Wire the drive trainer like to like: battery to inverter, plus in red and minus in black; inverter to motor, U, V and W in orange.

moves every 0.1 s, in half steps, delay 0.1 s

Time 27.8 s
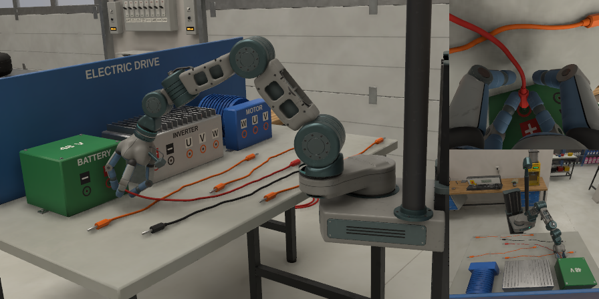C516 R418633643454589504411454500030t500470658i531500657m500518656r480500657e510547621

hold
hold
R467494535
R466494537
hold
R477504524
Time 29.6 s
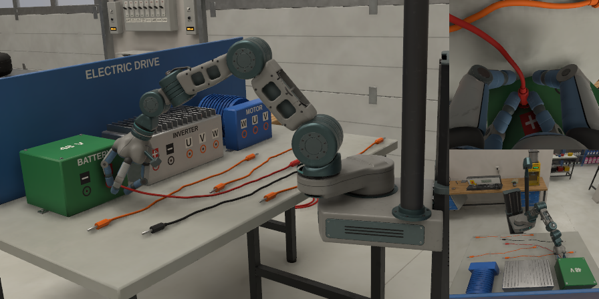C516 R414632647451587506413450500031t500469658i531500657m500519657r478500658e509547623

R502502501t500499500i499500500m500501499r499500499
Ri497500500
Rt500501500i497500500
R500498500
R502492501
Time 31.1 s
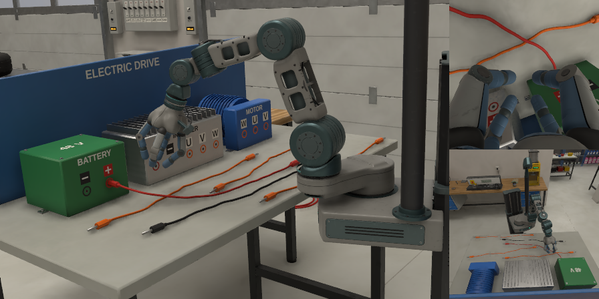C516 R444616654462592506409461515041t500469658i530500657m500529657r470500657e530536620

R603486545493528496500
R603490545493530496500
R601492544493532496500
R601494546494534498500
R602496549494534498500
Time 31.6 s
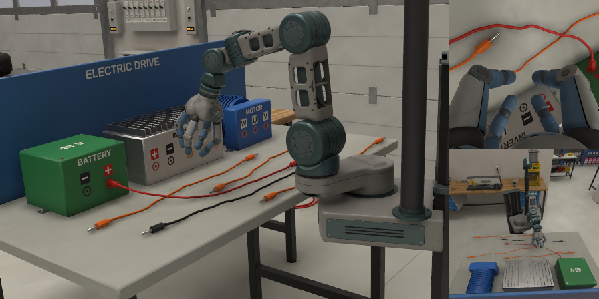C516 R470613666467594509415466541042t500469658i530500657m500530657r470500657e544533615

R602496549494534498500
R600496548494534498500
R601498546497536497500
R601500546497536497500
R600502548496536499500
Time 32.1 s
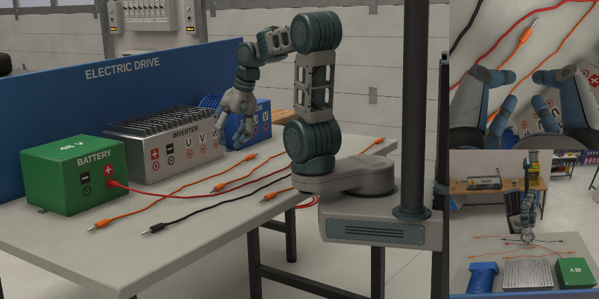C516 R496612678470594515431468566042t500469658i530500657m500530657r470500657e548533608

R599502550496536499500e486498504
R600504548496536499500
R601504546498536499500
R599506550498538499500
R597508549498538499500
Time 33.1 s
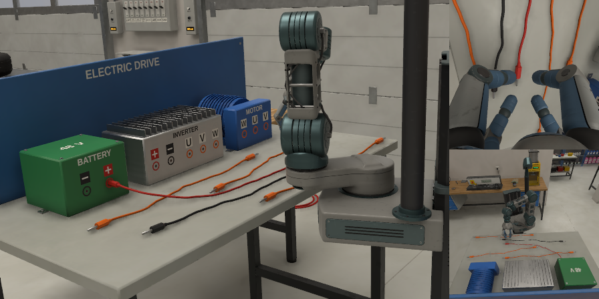C516 R546615704482595525486472595042t500469658i530500657m500530657r470500657e541533621

R522510509
hold
hold
hold
hold
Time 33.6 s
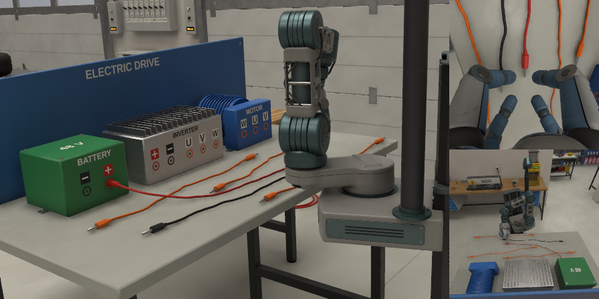C516 R552617706483595526494473596042t500469658i530500657m500530657r470500657e542532626

R485510499495500496500
R470520501490500492500
R461530502481500487500
R461538504474502483500
R463554503470502482500
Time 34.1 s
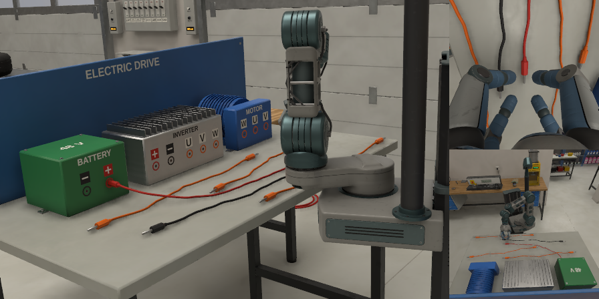C516 R547621706488597519493480598042t500469658i530500657m500530657r470500657e543532628

R465568503472500482500
R474572502481500487500
R485566501
R494550498
R499534497
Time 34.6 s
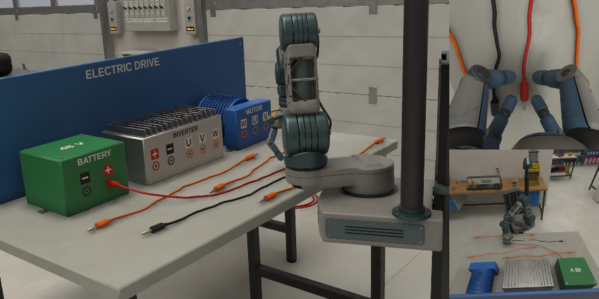C516 R540637707501600500492500600042t500469658i530500657m500530657r470500657e542535645

R500518500
R500506500
hold
hold
Rt500512500i489500500m500489500r511500500
hold
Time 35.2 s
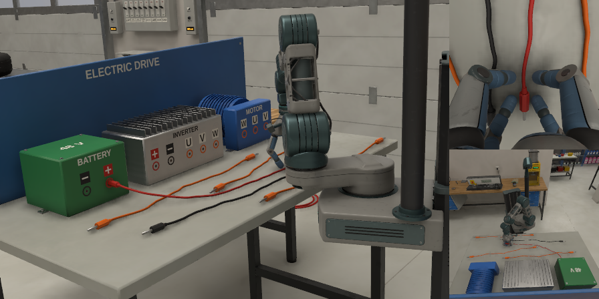C516 R540642706500600500492500600042t500470658i530500657m500530657r470500657e542536647

Rt500512499i489500500m500489500r512500500
Rt500506500i495500500m500501500r499500500
Ri495500500
Rt500512493i482500490m500478489r522500489
Rt500523485i466500476m500460475r540500475
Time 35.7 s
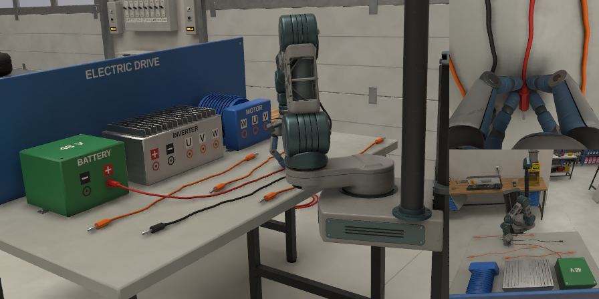C516 R540642706501600500492500600021t500484658i518500657m500524658r477500658e542536647

Rt500525482i464500471m500456469r543500469
Rt500526481i463500469m500455466r545500466
Rt500526481i462500468m500454465r546500464
Rt500527480i461500466m500454463r546500462
Rr547500462
hold
Rt500510492i479500484
Rt500488497i509500500
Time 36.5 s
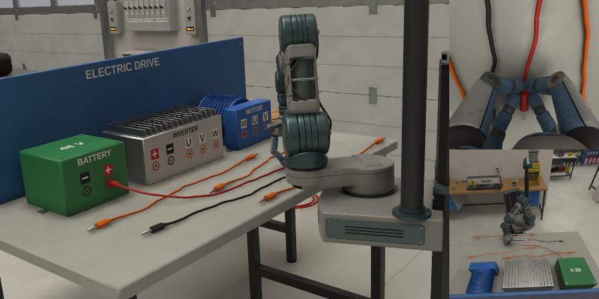C516 R540642706500600500492500600014t500487655i513500655m500520657r480500657e542536647

Rt500488497
Rt500485499i509500499r546500463
Rt500491503i509500499
Rt500497503i509500499
Rt500501502i509500500
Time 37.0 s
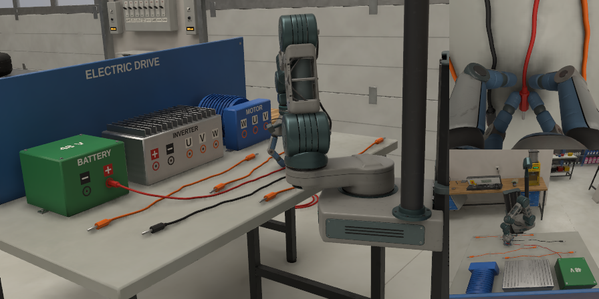C516 R540642706500600500492500600031t500471654i524500653m500520657r481500657e542536647

hold
hold
hold
R498478499
R493454496502500501500
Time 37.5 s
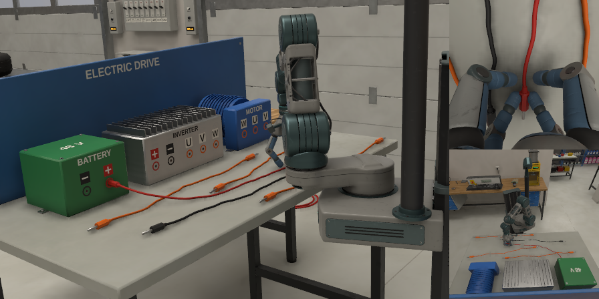C516 R540642706500600500492500600029t500473655i532500653m500520657r481500657e542536647

R478430484508496507500
R463420473515492511500
R454430466520484515500
R451448465522476516500
R448464466518470515500
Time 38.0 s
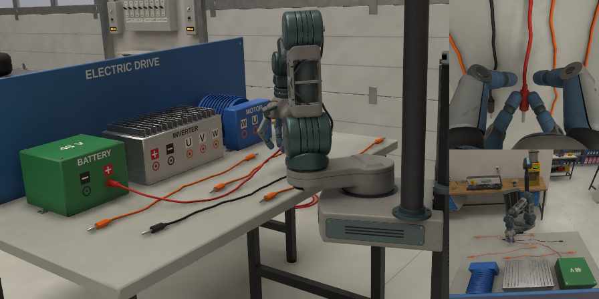C516 R532625701491599512485487598029t500473655i532500653m500520657r482500656e543533629

R446472467517466512500
R446478467512462508500
R444482466509460503500
R443486468506460500500
R442490470505460497500
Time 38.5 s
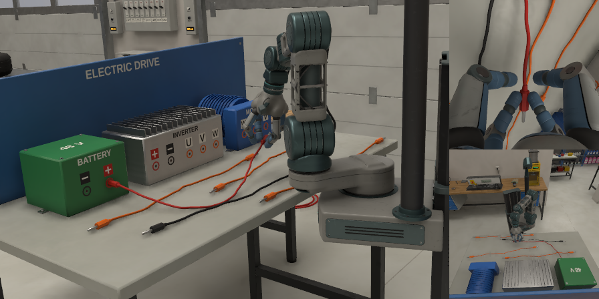C516 R517618692479596519456473586029t500473655i532500653m500520657r482500656e545533614

R442494470505460497500
R442496470504460499500
R444498471504460499500
R444498473505460497500
R442500472507460498500
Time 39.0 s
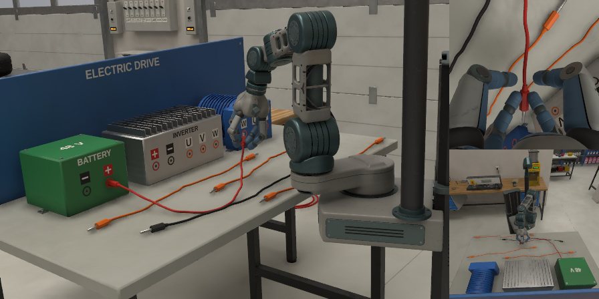C516 R503617684475596515428471563029t500473655i532500653m500520657r482500656e546533612

R442502472507460498500
R444506473507460498500
R441508474507460498500
R439510473505462497500
R437510475503462497500
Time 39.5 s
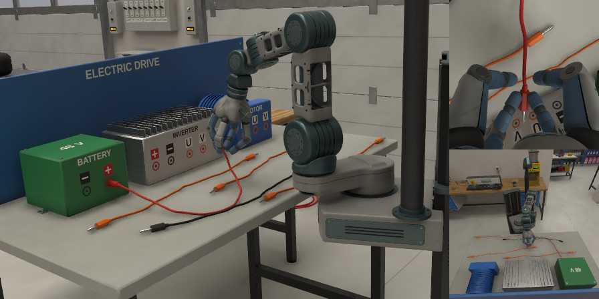C516 R487618677473596512410470532029t500473655i532500653m500520657r482500656e546532614

R436512477497462495500
R437514481494462494500
R435518485489464490500
R433522486485466489500e434524565
R425530492482470490500
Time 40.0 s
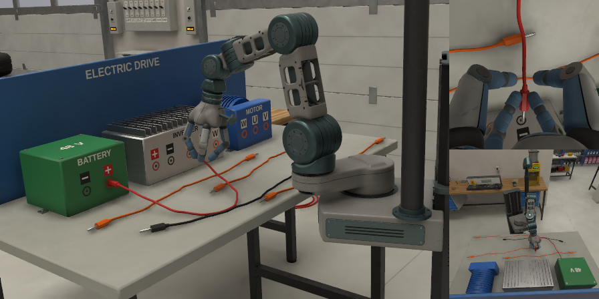C516 R471622671478598498402478501029t500473655i532500653m500520657r482500656e537534625

R423538496482476490500
R437538506489488494500
R458532511
R481516506
hold
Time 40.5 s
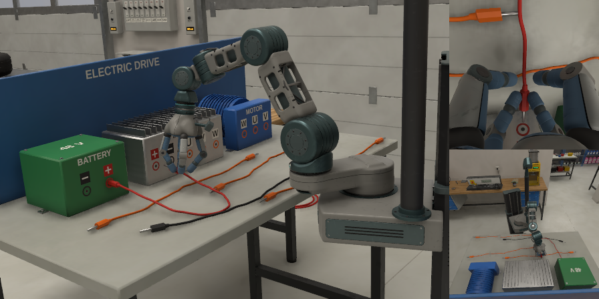C516 R456630671486598486402484489029t500473655i532500653m500520657r482500656e520542640

R499500502
hold
hold
R490500511499498502500
R478500520
R477502524
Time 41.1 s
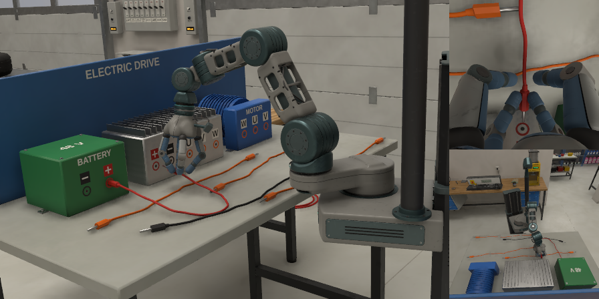C516 R455631671484598486402483489029t500473655i532500653m500520657r482500656e519542641

R480500516
R485500514501498503500
R485500512
R487500513500500500500
R487500513
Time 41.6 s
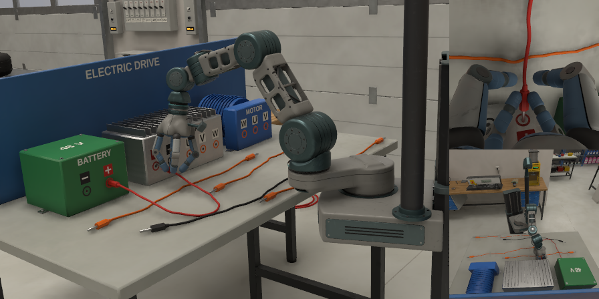C516 R450631676484598486402482488029t500473655i532500653m500520657r482500656e515545646

R487498513
hold
hold
hold
hold
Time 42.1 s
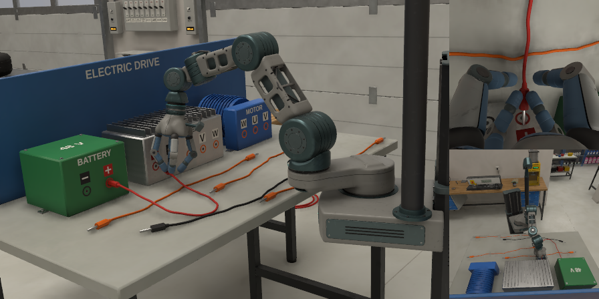C516 R449631677485598486402483488026t500473655i532500653m500517656r484500656e514546648

R504498499
R514498490
R523498482
R524498478
R524500478
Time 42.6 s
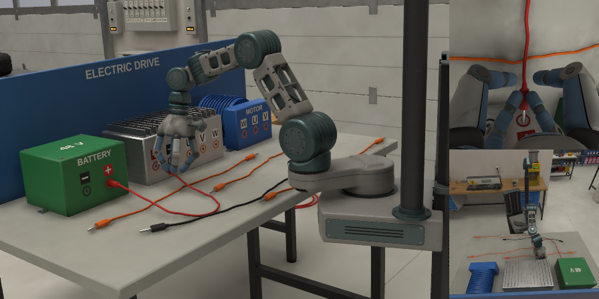C516 R451631675484598486402482488026t500473655i532500653m500517656r484500656e516544645

R524500478
hold
R506500496
hold
hold
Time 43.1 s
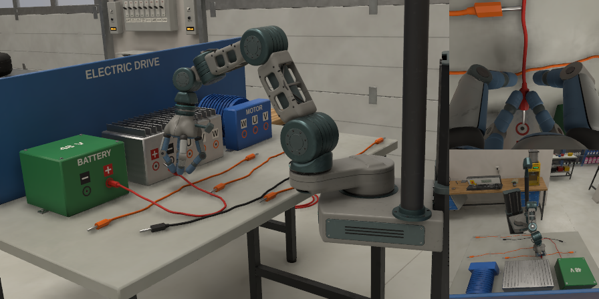C516 R455631671484598486402482488026t500473655i532500653m500517656r484500656e519542641

hold
hold
hold
R513498485
R530498468503500497500
R544500443507502492500
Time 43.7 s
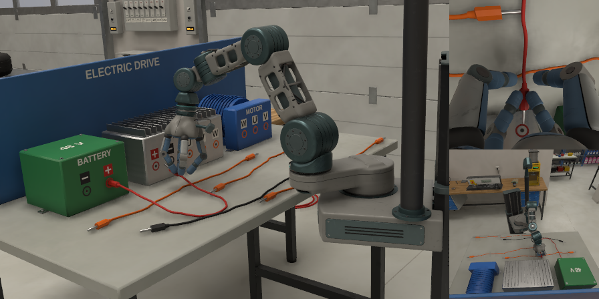C516 R457631670484598486402483488026t500473655i532500653m500517656r484500656e520541640

R550504426511504487500
R546512414515506482500
R537518413516506478500
R521526431512504483500
R506530458508502490500
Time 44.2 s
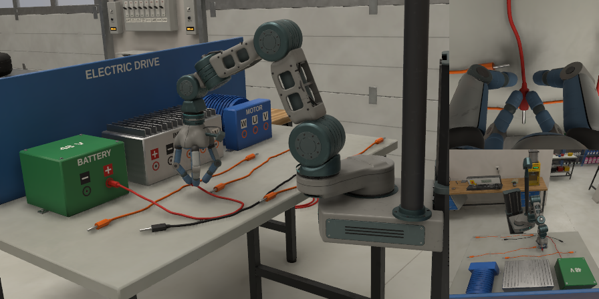C516 R468634651497600497400497491026t500473655i532500653m500517656r484500656e527537623

R496530482504502495500
R491526495
R493514502
R497504503
hold
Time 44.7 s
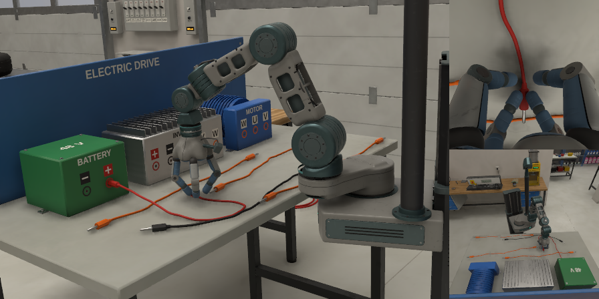C516 R468640647500600500400500492026t500473655i532500653m500517656r484500656e524539620

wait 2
Rm500469479r531500479
Rm500492496r508500496
Rt500501500i499500500m500501500r499500500
Rt500503500i496500500
Ri493500500
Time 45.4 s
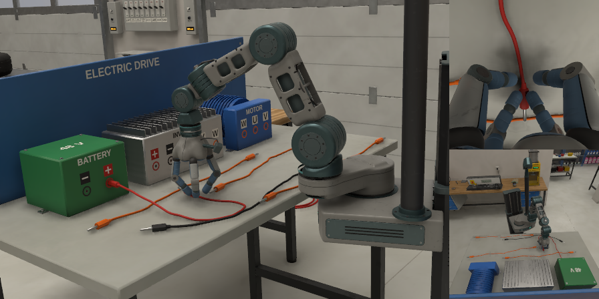C516 R467640647500600500400500492026t500473655i532500653m500518656r483500656e524539620

Ri492500500r501500500
Rm500499500
R500504500i497500499r502500499
R500506500
R500508500r502500499
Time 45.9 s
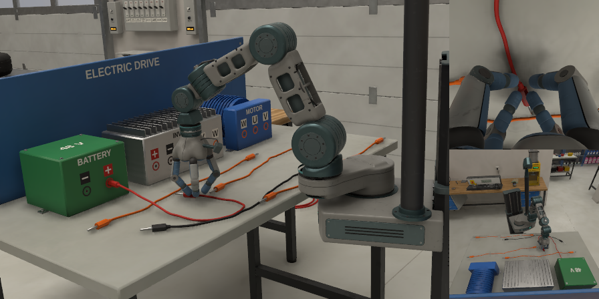C516 R467640647500600500400500492024t500476655i523500653m500518656r482500657e524539620

R500510500
R500512500r502500499
Rr503500500
Rr503500500
hold
Rm500498499
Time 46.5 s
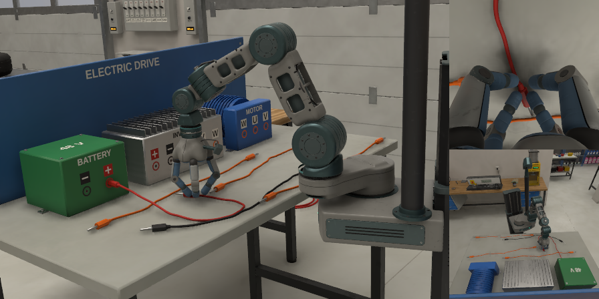C516 R467640647499600500400499492024t500476655i523500653m500519656r482500656e524539620

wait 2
Rr503500500
R501508498
R503498499498498499500r504500500
R504488501498494499500m500497499
R506484502499486497500
R505486504501476498500
R505490504500470500500m500497498r504500498e504500493
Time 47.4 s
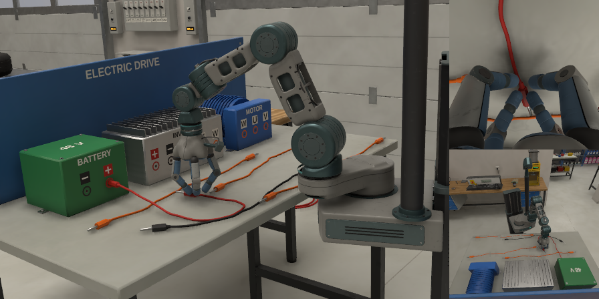C516 R468638648500600500401500487024t500476655i523500653m500519656r483500657e525538620

R504494501500468500500t500499500i502500501m500506500r494500499
R503496499500472500500t500497502i505500503m500512502r485500501
R502498501500480500500t500496502i506500504m500512502
R501498503500490500500t500496502i505500503m500508501r490500501
Rt500497501i504500502m500504501
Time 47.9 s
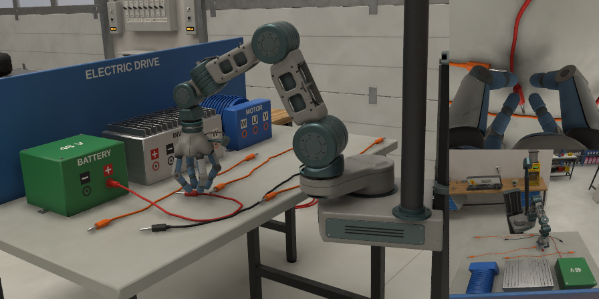C516 R469637648500600500407500463034t500473656i526500655m500526657r474500657e526538619

hold
hold
Rm500501500
hold
hold
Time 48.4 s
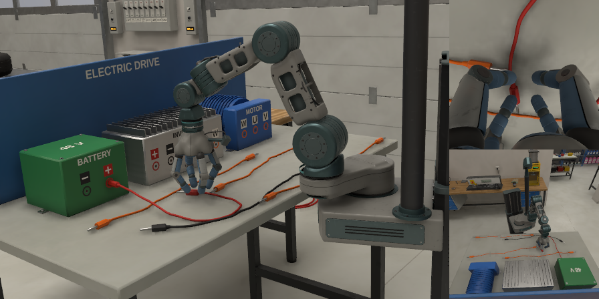C516 R469637648500600500407500462041t500470657i530500657m500530658r470500657e526538619

hold
hold
R498504512500496500500
R499508523500492500500
R499512527500490500500
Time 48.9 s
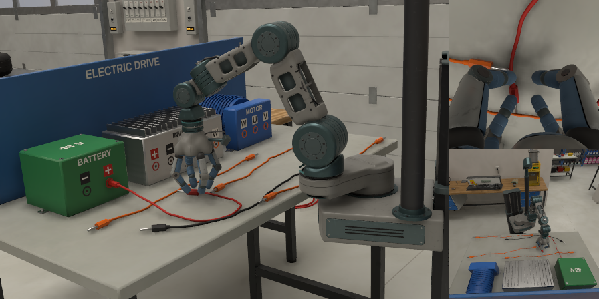C516 R469637650500600500408500460042t500470657i530500657m500530658r470500657e525538620

R498516525500492500500
R499520516500494500500
R501520511
R508514503
R513506498
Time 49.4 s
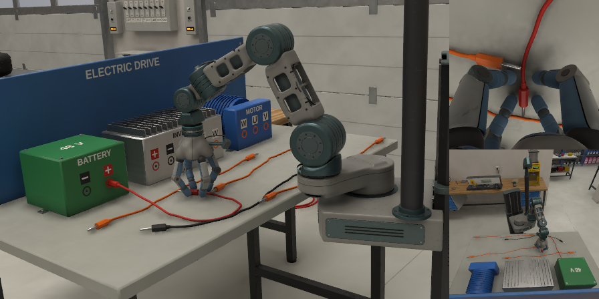C516 R469642654501600500410500456042t500470657i530500657m500530658r470500657e522539624

R512500496
R505500497
hold
hold
hold
Rt500511500i489500500m500488500r511500500
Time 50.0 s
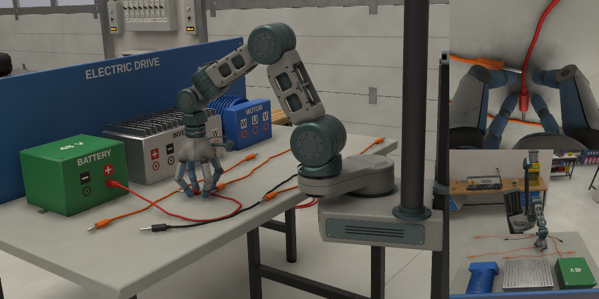C516 R470642654500600500410500456042t500470657i530500657m500530657r470500657e523539623

R500502500
Rt500511500i489500500m500488500r512500500
Rt500505500i496500500m500500499r499500500
Rt500503500i496500500m500501499
Rt500507496i489500495m500484493r515500493
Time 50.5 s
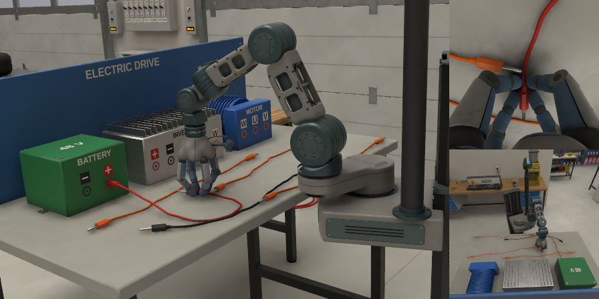C516 R470642654500600500410500456021t500483658i519500657m500522659r477500659e524539623

Rt500517490i474500484m500468483r531500483
Rt500526482i463500471m500455469r544500469
Rt500529478i459500463m500451459r549500460
Rm500451459
Ri460500463m500451458r549500459
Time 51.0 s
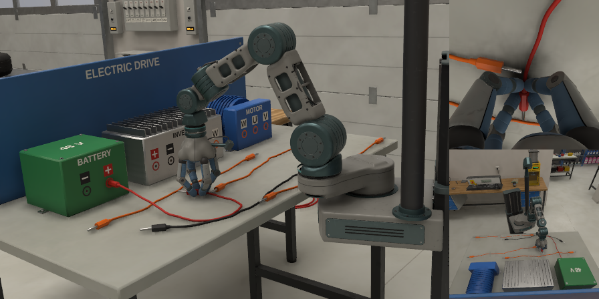C516 R470642654500600500410500456014t500487655i513500655m500520657r480500657e523539623

Rt500528479
hold
Ri460500463
hold
Rt500496497i496500495
Rt500488496i509500499
Rt500488496i509500499
Rt500486501i509500499
Rt500495504i509500499
Rt500500504i511500500
